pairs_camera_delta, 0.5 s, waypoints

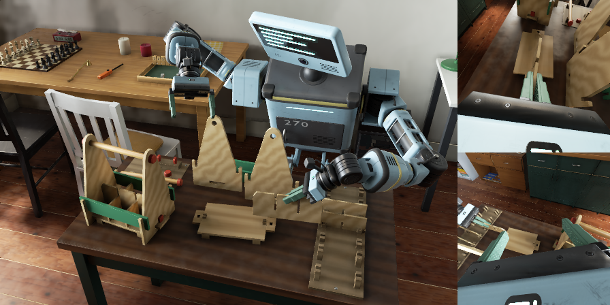R -108 -119 1317, 12 91 -40, -97 1 -26, 110. L 183 142 1329, -77 46 45, 22 -48 85, 6. Base. Camera 1010, -2 -83 -56

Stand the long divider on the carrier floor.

R: position x=+0 y=+0 z=+0 rotation rx=+0.3 ry=-0.5 rz=-0.2 | L: position x=-118 y=-11 z=+30 rotation rx=-0.2 ry=-0.2 rz=+0.0 grip=-6 | base forward=+0 left=+0 turn_left=+0.0
